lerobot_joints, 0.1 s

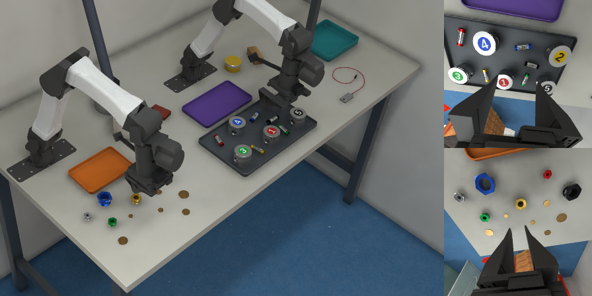R joints 12 19 89 68 89 11, 383 -219 90, 7 3 -100, -3 100 3, 26. L joints 0 27 73 82 88 -3, 399 297 118, -3 -3 -100, 6 100 -3, 75. Camera 1273 -1006 1395, -45 56 -69, 72 69 9
{"right_j1.pos": 12.3, "right_j2.pos": 19.2, "right_j3.pos": 88.5, "right_j4.pos": 68.2, "right_j5.pos": 89.2, "right_j6.pos": 10.6, "right_grip.pos": 35, "left_j1.pos": 0.1, "left_j2.pos": 26.6, "left_j3.pos": 72.7, "left_j4.pos": 82.3, "left_j5.pos": 88.3, "left_j6.pos": -3.2, "left_grip.pos": 100}

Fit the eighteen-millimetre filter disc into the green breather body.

{"right_j1.pos": 18.6, "right_j2.pos": 18.8, "right_j3.pos": 93.3, "right_j4.pos": 62.8, "right_j5.pos": 90.5, "right_j6.pos": 15.6, "right_grip.pos": 35, "left_j1.pos": 0.1, "left_j2.pos": 26.6, "left_j3.pos": 72.7, "left_j4.pos": 82.3, "left_j5.pos": 88.3, "left_j6.pos": -3.2, "left_grip.pos": 100}
